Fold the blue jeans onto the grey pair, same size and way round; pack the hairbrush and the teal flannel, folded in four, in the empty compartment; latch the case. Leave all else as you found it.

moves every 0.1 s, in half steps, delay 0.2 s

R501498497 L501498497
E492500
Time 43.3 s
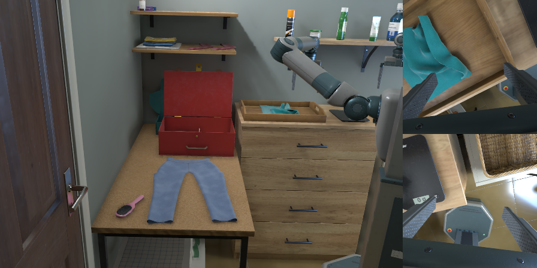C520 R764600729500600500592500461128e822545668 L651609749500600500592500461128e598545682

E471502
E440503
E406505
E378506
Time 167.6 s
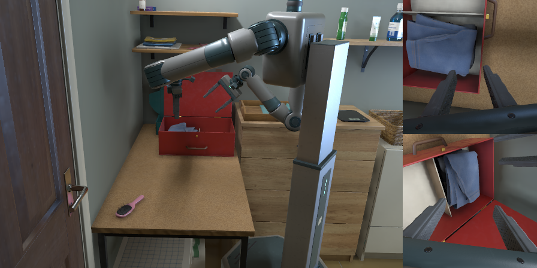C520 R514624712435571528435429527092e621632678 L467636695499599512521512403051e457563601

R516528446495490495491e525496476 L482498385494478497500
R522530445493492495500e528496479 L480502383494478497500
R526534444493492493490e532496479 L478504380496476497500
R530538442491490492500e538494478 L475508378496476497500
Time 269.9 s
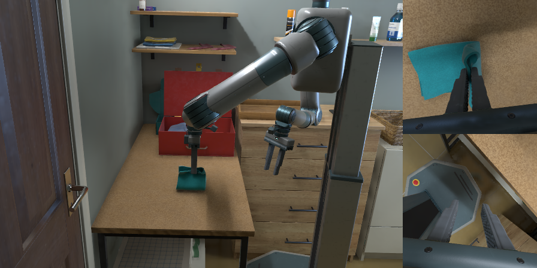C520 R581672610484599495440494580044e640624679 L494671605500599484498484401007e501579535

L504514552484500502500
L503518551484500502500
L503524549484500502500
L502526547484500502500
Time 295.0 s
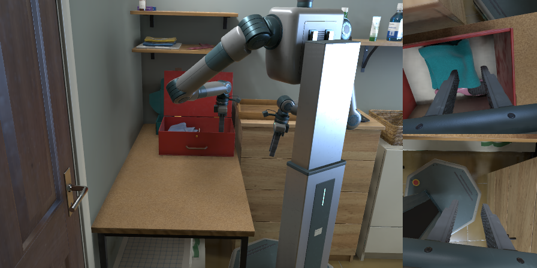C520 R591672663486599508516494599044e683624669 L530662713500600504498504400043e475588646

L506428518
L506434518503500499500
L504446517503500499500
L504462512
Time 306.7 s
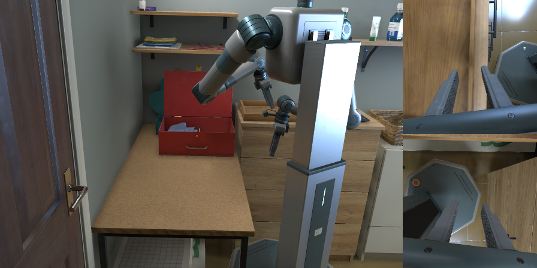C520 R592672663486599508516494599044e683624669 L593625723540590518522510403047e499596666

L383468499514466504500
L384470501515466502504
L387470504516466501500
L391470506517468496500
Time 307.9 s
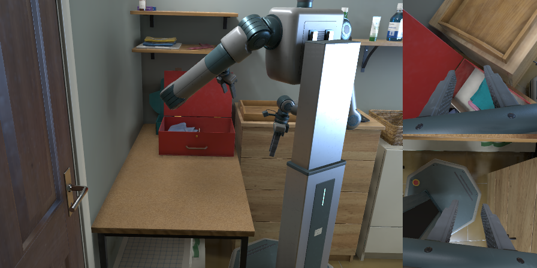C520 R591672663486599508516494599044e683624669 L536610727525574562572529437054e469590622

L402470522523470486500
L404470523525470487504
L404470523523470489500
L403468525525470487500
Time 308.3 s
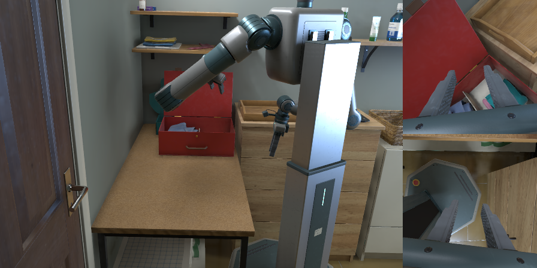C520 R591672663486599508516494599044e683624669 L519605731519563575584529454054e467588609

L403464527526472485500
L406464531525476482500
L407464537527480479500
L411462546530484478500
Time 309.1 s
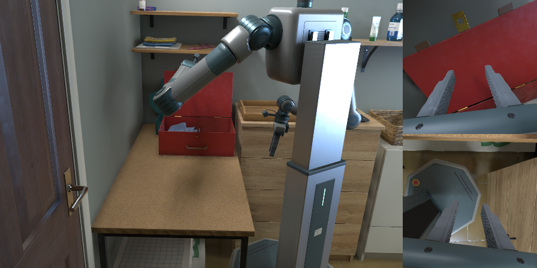C520 R591672663486599508516494599044e683624669 L486594744508535593597517485058e468589601

L422462574527488479500
L430464567525488482500
L447472552518492485500
L466480536512494491500
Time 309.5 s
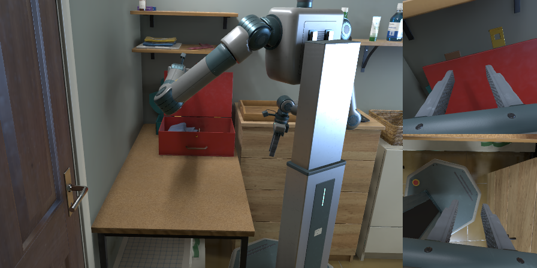C520 R591672663486599508516494599044e683624669 L472587757505518598600505494061e468589609

L484488518508496495500
L496494507
hold
hold
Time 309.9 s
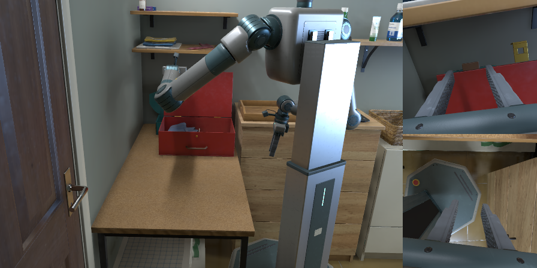C520 R591672663486599508516494599044e683624669 L465585764503510599600500497061e468590613

hold
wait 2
L506496501
L508496502
hold
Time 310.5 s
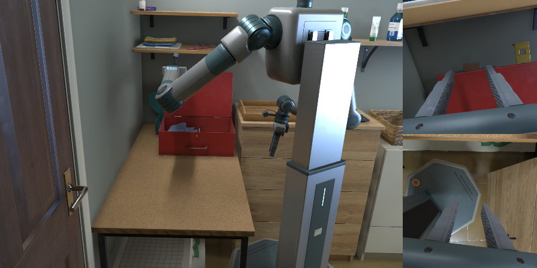C520 R591672663486599508516494599044e683624669 L465584764502510599600500498061e468590613

hold
hold
L505498503
L506498506500500500497
L505498515
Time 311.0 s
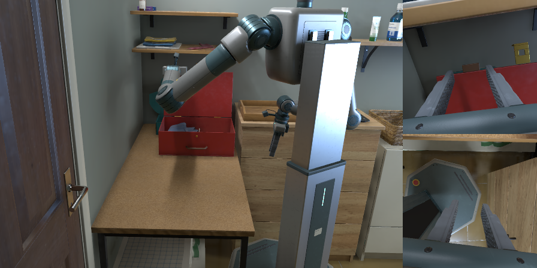C520 R591672663486599508516494599044e683624669 L466584764502510599600500498061e469590613

L505498522
L504498531
L504498535500498500496
L505498538
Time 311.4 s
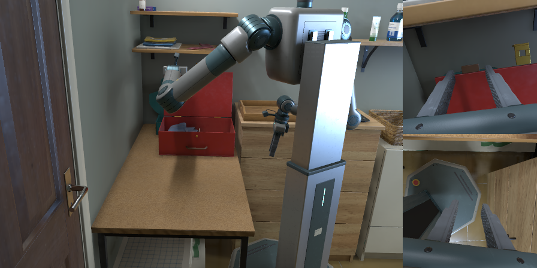C520 R591672663486599508516494599044e683624669 L466584767502510599600500498058e469591617

L506500536
L505498534499498502500
L505500529
L504500524
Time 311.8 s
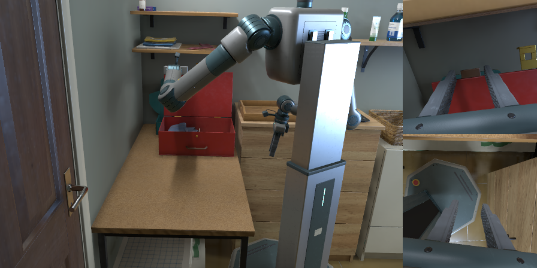C520 R591672663486599508516494599044e683624669 L466585773502510599600499498054e471591623

L502498515
hold
hold
hold
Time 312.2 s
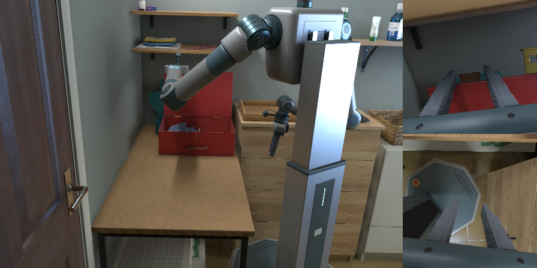C520 R591672663486599508516494599044e683624669 L467585777501510599600500499054e472592627

L504498500500500500495
L504498500
L504498500500500500495
L503496499500500500495
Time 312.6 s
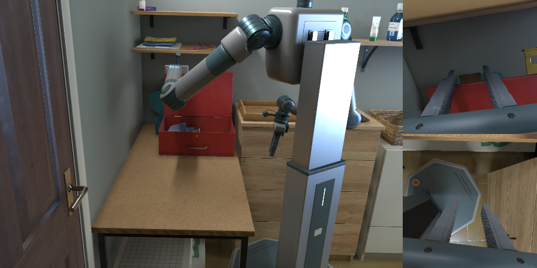C520 R591672663486599508516494599044e683624669 L467585778501510599600500499049e472592627

L503496499500500500495
L503496499500500500495
L504498498500500500495
hold
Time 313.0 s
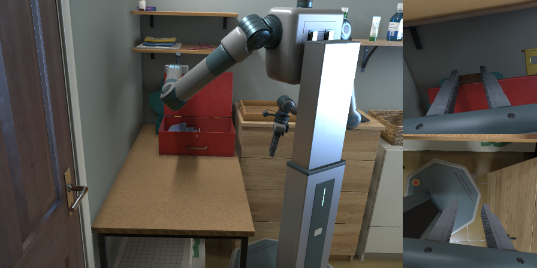C520 R591672663486599508516494599044e683624669 L467585778501510599600500499040e472592627

L504498498500500500495
hold
L503498499
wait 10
L505498496
L504496490
L504494482
L505494473
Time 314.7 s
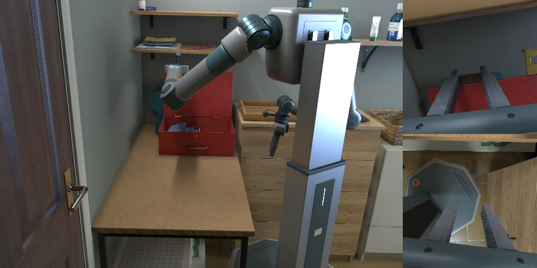C520 R591672663486599508516494599044e683624669 L467585777501510599600500499040e472592627

L504492463
L504492455e506512464
L503494450498498499500e506512459
L504496448
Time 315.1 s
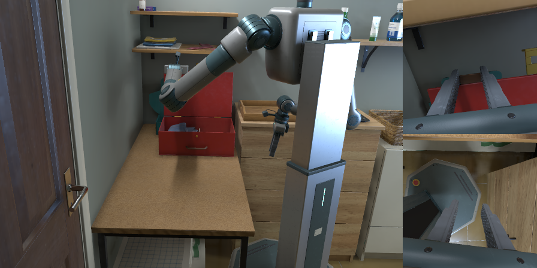C520 R591672663486599508516494599044e683624669 L467584772501510599600500499040e471592622

L504498448
L505498447
L505500447
L503500445
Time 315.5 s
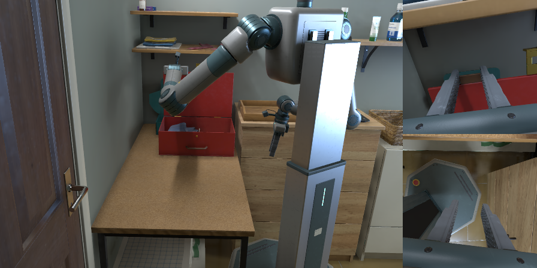C520 R591672663486599508516494599044e683624669 L467584763501510599600500499040e471593613

L504502448
L504504448497500501500
L504506448
L504506448
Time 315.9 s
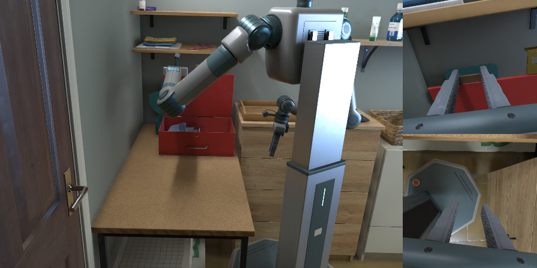C520 R591672663486599508516494599044e683624669 L467584754501511599600500499040e471592604

L504508448498500499500
L503510450
L504510455
L504508463
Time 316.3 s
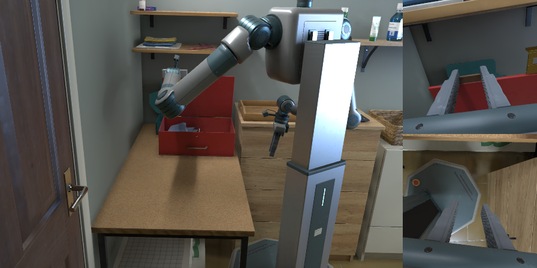C520 R591672663486599508516494599044e683624669 L466586746501512599600500499040e470591595

L504506474
L503502483
hold
L503498495
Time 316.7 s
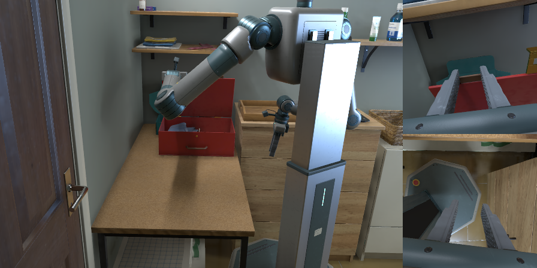C520 R591672663486599508516494599044e683624669 L466588741501512599600500499040e470590590

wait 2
L503498495
L504500490
L503504480498500499500
L504508470
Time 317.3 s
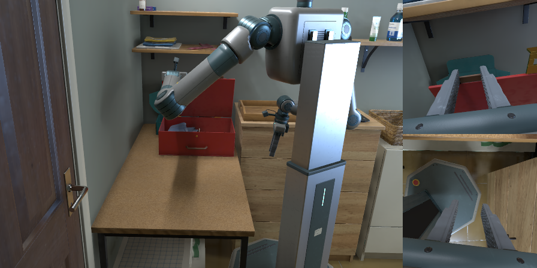C520 R591672663486599508516494599044e683624669 L466588740501512599600500499040e470590589

L504514460
L503518453498498499500
L504522448
L503526445
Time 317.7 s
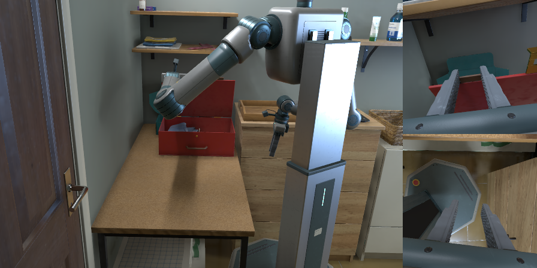C520 R591672663486599508516494599044e683624669 L466590735501512599600500499040e471588582

L503528445
L505530447496500500500
L504532448
L503534450
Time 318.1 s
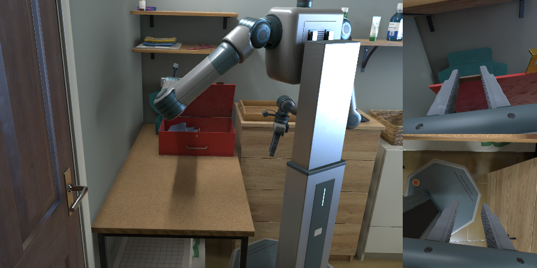C520 R591672663486599508516494599044e683624669 L466595726500512599600500500040e472585573

L504536451
L503538453
L505540454
L504542455
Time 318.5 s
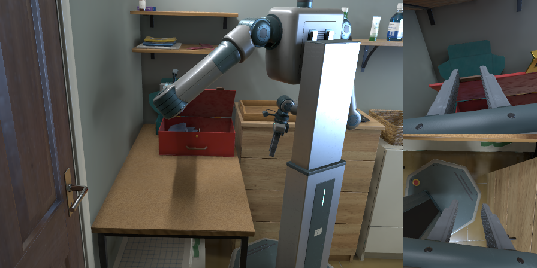C520 R591672663486599508516494599044e683624669 L466601718501514599600500499040e472581566

L503544457
L504546460
L502546462496500500500
L504548463
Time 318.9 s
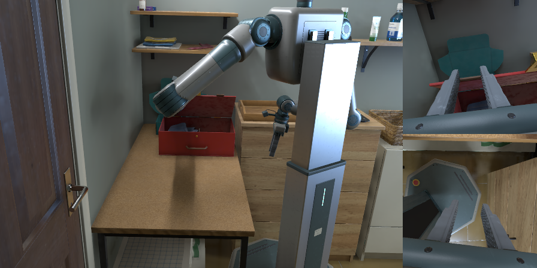C520 R591672663486599508516494599044e683624669 L466609710501513599600500499040e473578561

L503550464
L504552467
L504552470
L503552472
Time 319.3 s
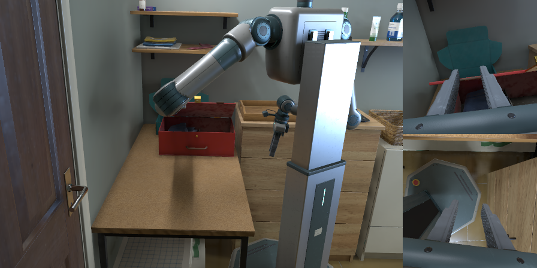C520 R591672663486599508516494599044e683624669 L466617704501515599600500499040e473577559

L504552474
L504554474
L505554477498500499500
L504558479496500500500
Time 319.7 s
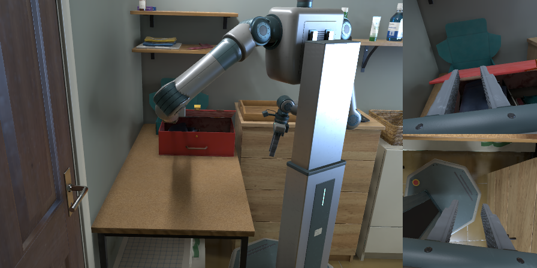C520 R591672663486599508516494599044e683624669 L466627699501515599600500499040e474577558

L504558482
L505558484
L504558486
L505556489
